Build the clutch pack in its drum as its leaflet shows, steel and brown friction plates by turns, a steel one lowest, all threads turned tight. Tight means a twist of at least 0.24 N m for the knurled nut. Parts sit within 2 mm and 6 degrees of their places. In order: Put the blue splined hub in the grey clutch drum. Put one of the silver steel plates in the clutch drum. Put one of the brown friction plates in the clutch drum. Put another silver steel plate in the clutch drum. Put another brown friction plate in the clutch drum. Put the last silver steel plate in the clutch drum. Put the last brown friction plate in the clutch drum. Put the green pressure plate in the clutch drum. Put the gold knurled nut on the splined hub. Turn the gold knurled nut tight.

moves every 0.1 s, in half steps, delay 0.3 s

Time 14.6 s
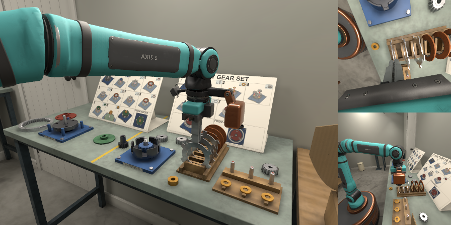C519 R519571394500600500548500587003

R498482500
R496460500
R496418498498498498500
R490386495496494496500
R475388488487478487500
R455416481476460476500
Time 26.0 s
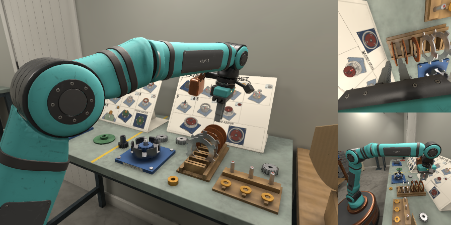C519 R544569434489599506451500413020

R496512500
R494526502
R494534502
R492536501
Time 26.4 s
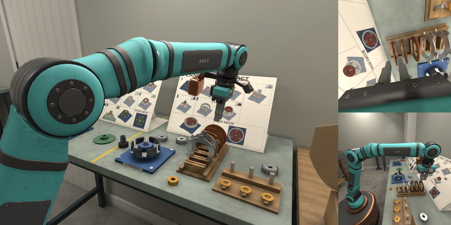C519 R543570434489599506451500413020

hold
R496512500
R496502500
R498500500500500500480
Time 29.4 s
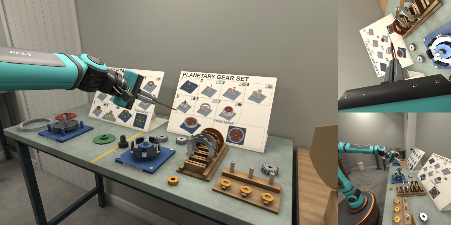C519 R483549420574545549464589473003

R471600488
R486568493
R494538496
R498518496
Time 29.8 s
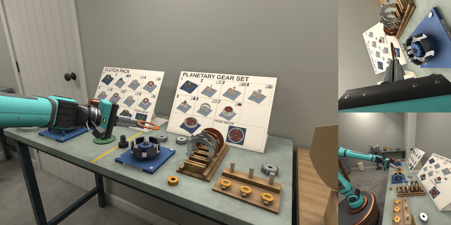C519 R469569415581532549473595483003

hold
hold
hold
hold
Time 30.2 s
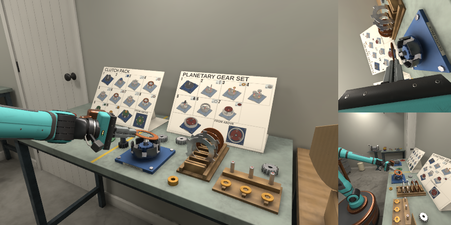C519 R469574415581531549473595484003

hold
R500498498
R502498498
hold
hold
R500498498
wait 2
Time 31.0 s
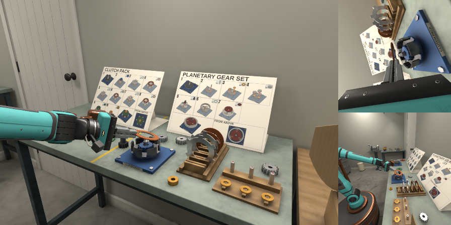C519 R469574415581531549473595484003

R498508500
R496520500502502498500
R496530500
R498534500
R500532498500500498500
R500528498
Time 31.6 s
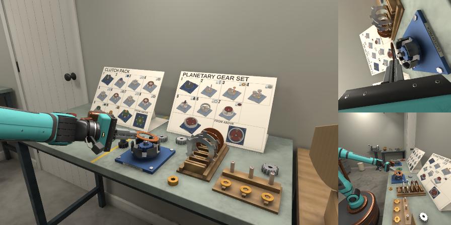C519 R469577415582531549473595485003

hold
R500510498
hold
hold
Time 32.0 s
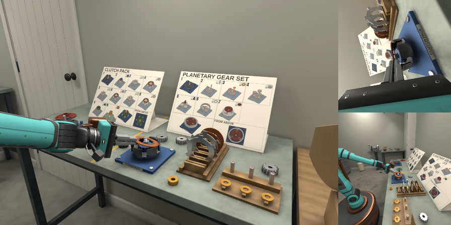C519 R469581415582530549474595485003

hold
R500498498500500500510
R500498498500500500507
hold
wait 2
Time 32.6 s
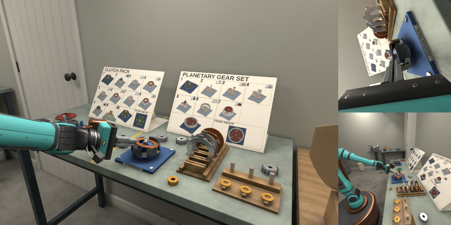C519 R469582415582530549474595484003

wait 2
R494498496
R486498493
R481498489
R479498489
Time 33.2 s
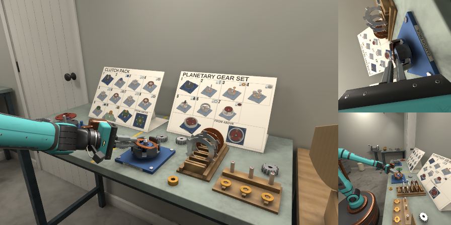C519 R469582415582530549474595485009

R481498491
R486500493
hold
hold
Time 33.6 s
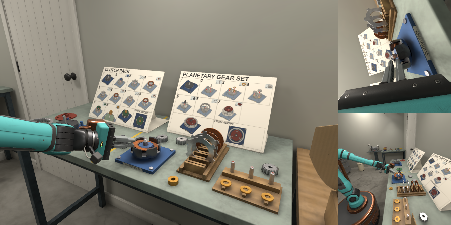C519 R467582414582529549475596485007

R483484491500500502513
R481466489500502504500
R497438486507514511500
R525418486515528517500
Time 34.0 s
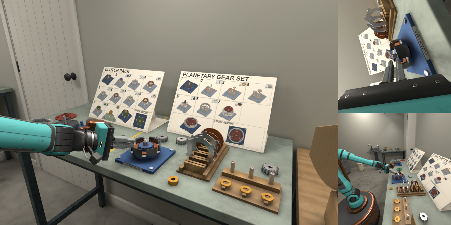C519 R467582413582529549475596485009

R553428482526546526500
R570446477532560532500
R578466473538570537500
R582478474539574539500
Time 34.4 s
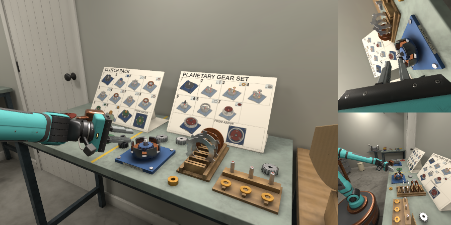C519 R468571411585533541466594495020

R582480474539576539500
R580482473539578539500
R576482475539578539500
R574484477541578539500
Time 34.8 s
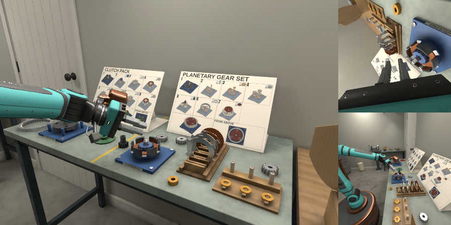C519 R481567407587546515451582529020

R572484479541576539500
R569482481539576539500
R567482483539576539500
R565482484539576539500
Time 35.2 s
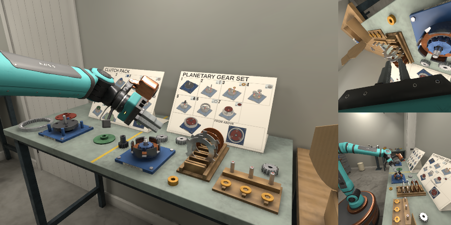C519 R493565404576564492455561565020

R563480486539574539500
R561480490539574539500
R559480492539574539500
R558478496539576539500
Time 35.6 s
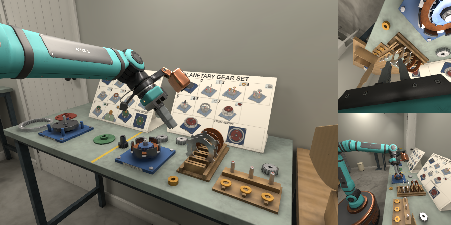C519 R503562402557580481474539588020

R558478496539576539500
R558480498539574539500
R556494500538570537500
R550510501536564535500
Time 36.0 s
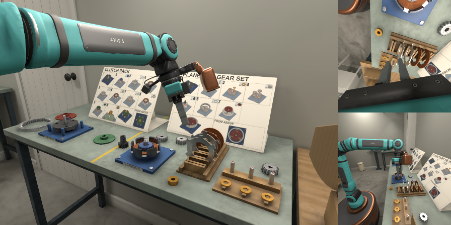C519 R514559402525595484512514598020

R536528500524546524500
R520536499
R506530498506510504500
R500520500
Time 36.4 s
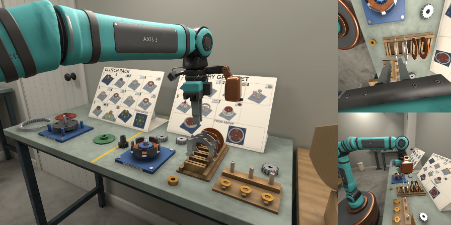C519 R522560402502600497545501589020

hold
hold
hold
hold
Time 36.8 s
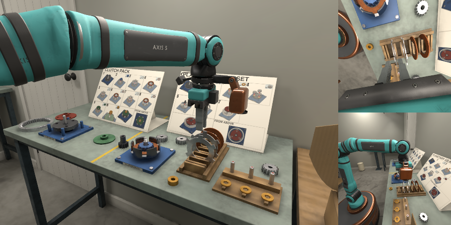C519 R523564402500600500549500587020

hold
hold
hold
R496498500
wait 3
R496510498
R496524498
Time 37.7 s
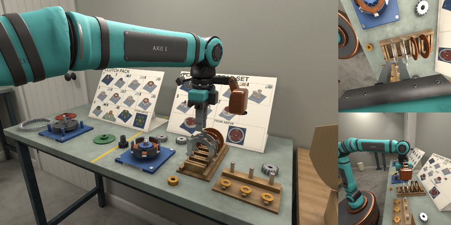C519 R523565402500600500549500587020

R498536498
R498536498
R498526498
hold
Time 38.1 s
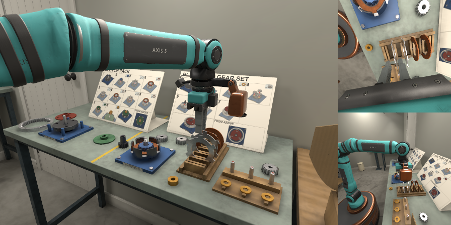C519 R523568402500600500549500587020

hold
R498498498500500500480
hold
hold
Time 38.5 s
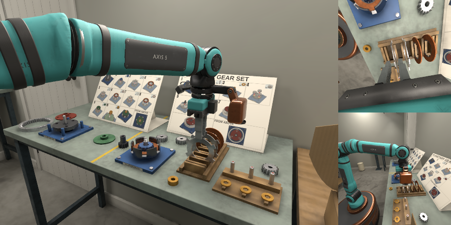C519 R523571402500600500549500587020

hold
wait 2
R496480500
R496458500
R494416500498498498500
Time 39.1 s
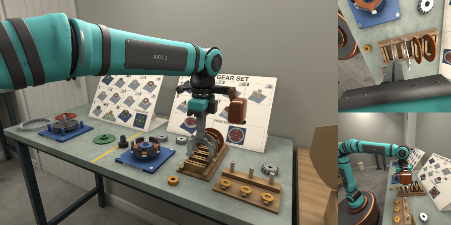C519 R523572402500600500549500587003

R492386495494492494500
R481394489483472483500
R469424482472452472500
R457458479462438463500
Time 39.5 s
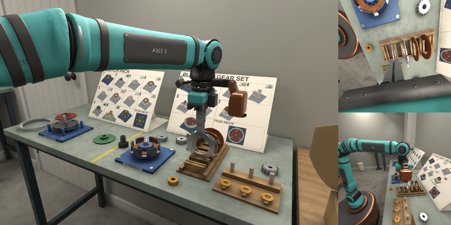C519 R523562402501600499548501588003

R455476479459432459500
R455484481457430459500
R455486481457430457500
R453488485457430457500
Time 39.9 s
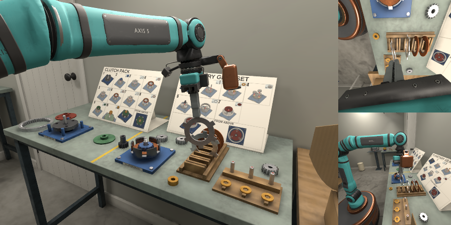C519 R518553399521597485521510597003

R451488489457430457500
R448490494457428459500
R444494498457428459500
R439498506457428459500
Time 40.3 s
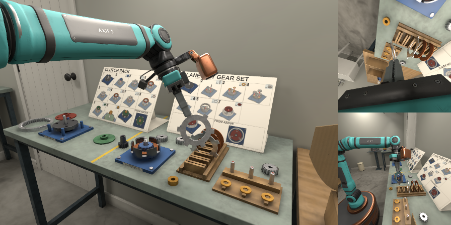C519 R511551396551583477489532594003

R435502512457430459500
R431506519457430459500
R426508525457430459500
R422512531459428457500
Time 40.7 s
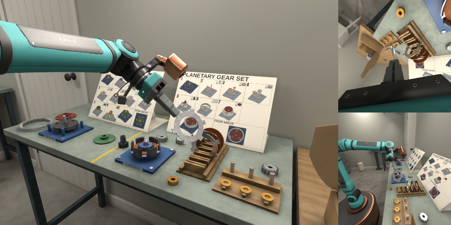C519 R503550396573566483468555577003

R415516534459428459500
R411522540459428459500
R407528546457428459500
R402536549457428459500
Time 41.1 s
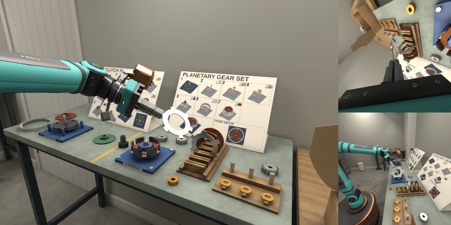C519 R490552401591542506460581542003

R402550549459430459500
R415578542464442465500
R434604532474454474500
R459602519483472485500
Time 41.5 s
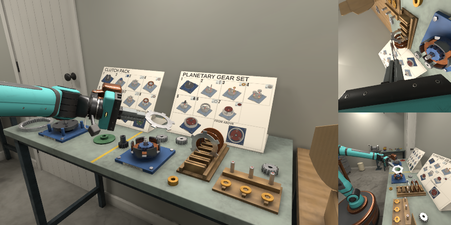C519 R474558409591525534471595507003

R479582509
R492548501
R498526498
hold
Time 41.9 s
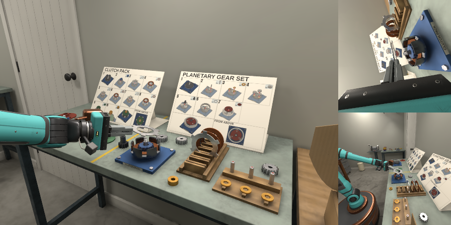C519 R466572413585520549483598491003

hold
hold
R500498498500500498500
hold
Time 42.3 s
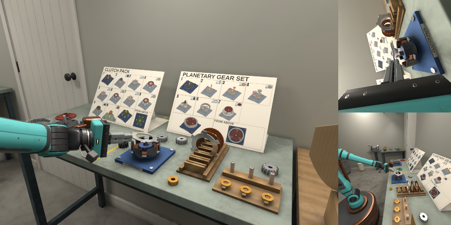C519 R466577413584520550483598490003

hold
hold
hold
hold
hold
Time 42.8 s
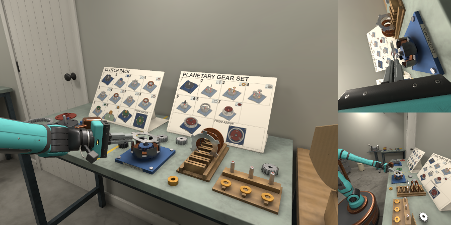C519 R466577413585519550483598490003

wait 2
R500508496504500498500
R500518496504498496500
R502528496
R500532496502498496500
R500532498502500498500
R498528498
R498520498
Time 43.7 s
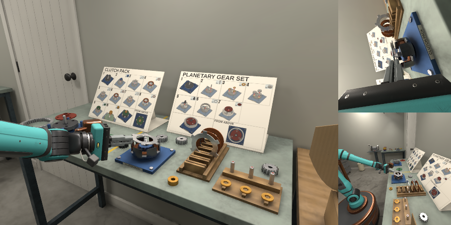C519 R466580412584518551485598491003

hold
R500506498
hold
hold
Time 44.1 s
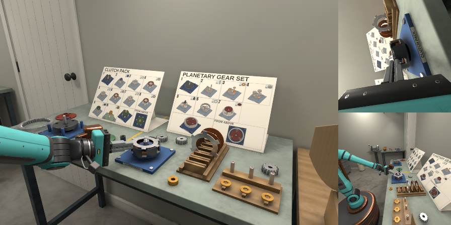C519 R466584412585516551486599492003

hold
R500502498498500502532
hold
hold
R500498498500500502500
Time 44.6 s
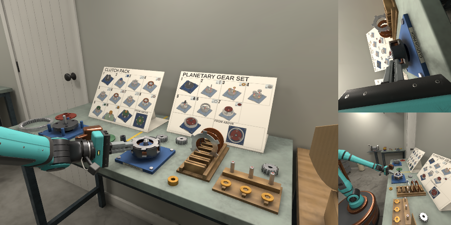C519 R466584412585515551486599492003

hold
hold
R496502496
R490502493
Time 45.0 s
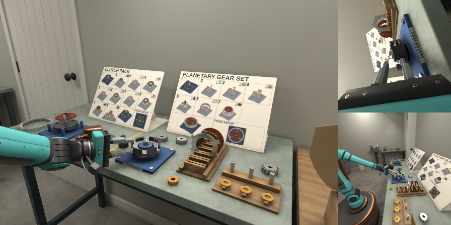C519 R466584412585516551486599492033

R485502489
R479502487
R479504487
hold
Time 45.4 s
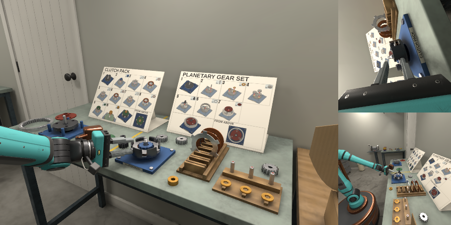C519 R466584412585516551486599492033

hold
R498498498
hold
hold
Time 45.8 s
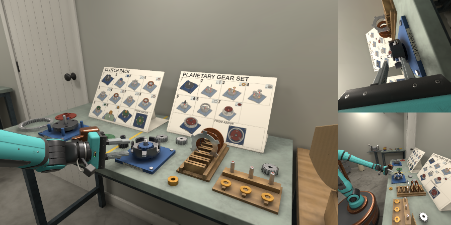C519 R463585411585517551486599492035

R492482493
R489462491
R490424493
R498388498500498502500
R512358507498498504500
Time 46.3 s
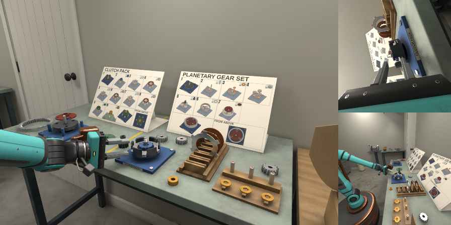C519 R463584410585517551485599492035

R527342514493496508500
R542340525489494511500
R558342536487492515485
R573352547485490519500
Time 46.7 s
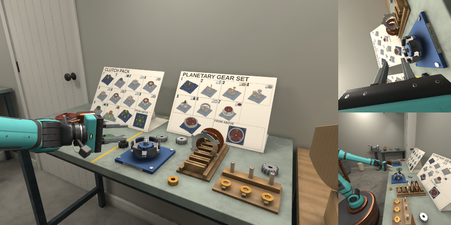C519 R463567410584518551484598491035

R585362554483488521500
R596374561480488525500
R604382563478486527500
R612392568476484528500
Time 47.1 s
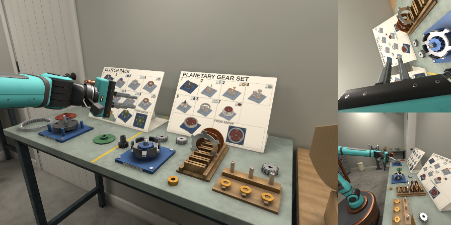C519 R474541418579532552474595480020

R616402568474482530500
R624418563469480536500
R633440555463478544500
R636474537458474551500
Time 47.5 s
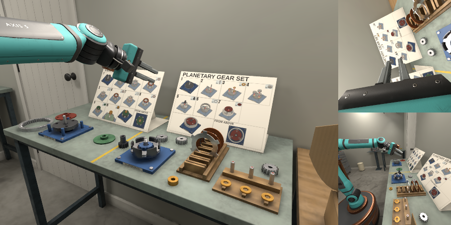C519 R489525428570548552464588468020

R635508519454470557500
R627548495450468561500
R616580474450468563500
R603610457450470561500
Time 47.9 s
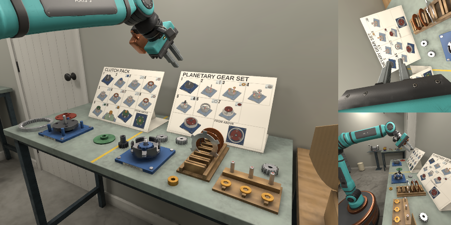C519 R512517437546577545448564443020

R590628446452472557500
R572644447459476549500
R557654454465480542500
R539658465474486530500
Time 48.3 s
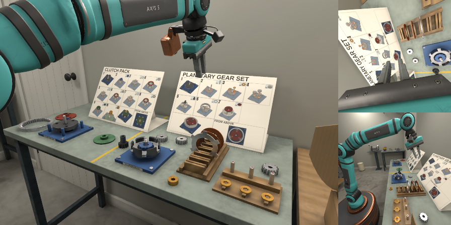C519 R529530433516595528445532423020

R524652476481492521500
R509622485
R501588492494498504500
R496550498
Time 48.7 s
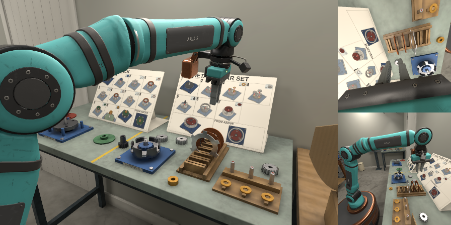C519 R539557426491599509450503413020

R496526500
hold
R498502500500500500500
hold
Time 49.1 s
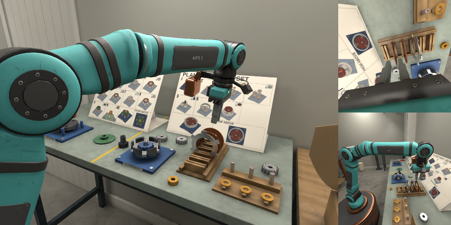C519 R539569426489599506451500413020

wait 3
R496496500
hold
hold
R494512502
R492526501
R492536503
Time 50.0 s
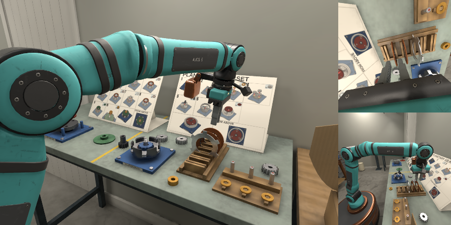C519 R539569426489599506451500413020

R492536501
R494526502
hold
hold
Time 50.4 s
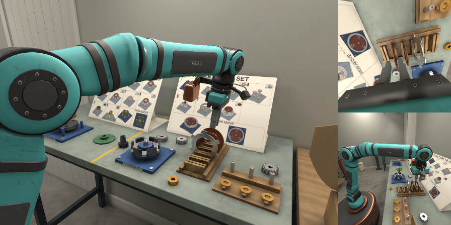C519 R538574426489599506451500413020

R498498498500500500480
R498498498
hold
hold
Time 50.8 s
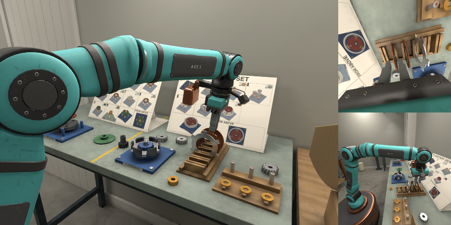C519 R538576426489599506451500413017

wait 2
R496482500
R496460500
R496420500
R496384498502500496500
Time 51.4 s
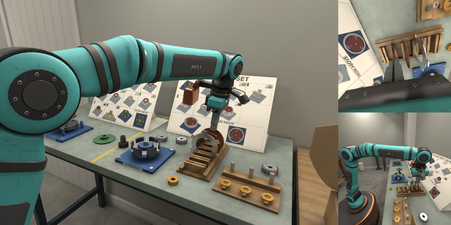C519 R538576426489599506451500413003

R488354495509504491500
R479340491515510479500
R463342485529518464500
R451354481539526451500
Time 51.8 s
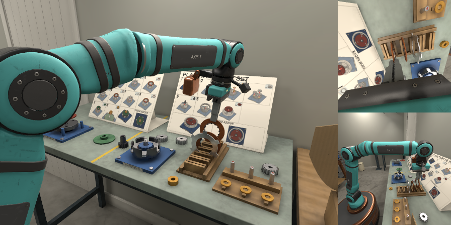C519 R538564426490599507451501413003

R438378476548530443500
R428400473552532439500
R414430474552532437500
R402454473552532437500
